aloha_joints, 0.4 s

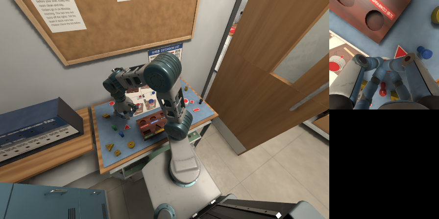R joints 16 -55 9 115 0 55 -45, 482 165 101, 1 0 -100, 11 99 0, 24, tips 0 -14 158, 9 0 152, 0 29 159, -6 0 152. Torso joints 530. Base. Head -26 52. Camera 7 131 695, 55 -27 -79, -44 -90 0
[0.286, -0.967, 0.165, 2.005, 0.006, 0.965, -0.782, 0.15, 0.000, -0.014, 0.158, 0.009, 0.000, 0.152, 0.000, 0.029, 0.159, -0.006, 0.000, 0.152, 0.530, 0.000, 0.000, 0.000, -0.454, 0.911]

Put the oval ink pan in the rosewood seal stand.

[0.507, -1.059, -0.002, 2.215, 0.003, 0.924, -0.996, 0.05, 0.000, 0.002, 0.150, 0.004, 0.000, 0.149, 0.000, 0.006, 0.148, -0.001, 0.000, 0.148, 0.531, 0.000, 0.000, 0.000, -0.453, 0.911]
